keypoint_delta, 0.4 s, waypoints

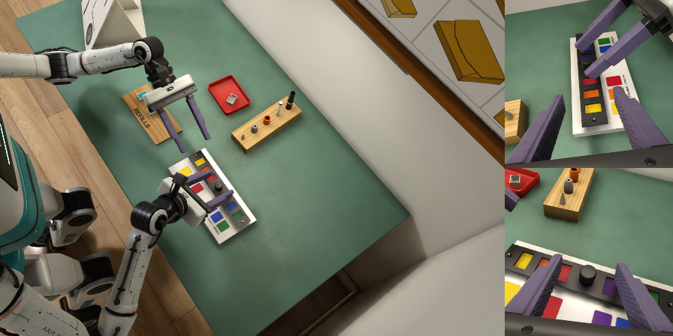R 4 1022 432, 56 59 58, 72 0 -70, 70. L -64 984 537, 46 58 -67, -82 0 -57, 64. Camera 1080, 8 90 43, 100 -9 0

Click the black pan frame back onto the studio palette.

R468446467 L500500500
